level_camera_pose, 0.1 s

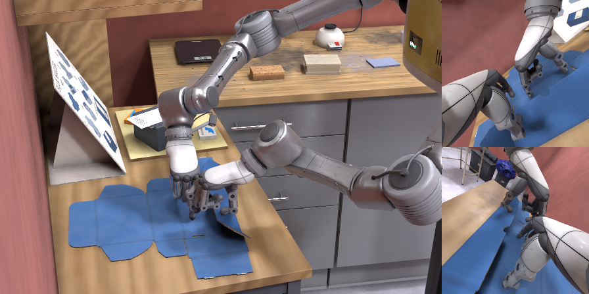R -80 895 1393, -2 100 0, 15 0 -99, 65, tips 10 -4 134, 16 107 135, 7 47 80, -11 44 71. L -33 871 1308, -23 97 -4, 96 23 17, 28, tips 15 -19 121, 17 -79 123, 7 -47 80, -11 -43 72. Base. Camera 911, 0 47 88, 100 1 0
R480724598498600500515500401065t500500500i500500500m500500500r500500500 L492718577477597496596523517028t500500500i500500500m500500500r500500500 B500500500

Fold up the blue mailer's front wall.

R480729599500600502514503401051t502510502i503495501r500499500 L494716576476597496595524517015t502487502
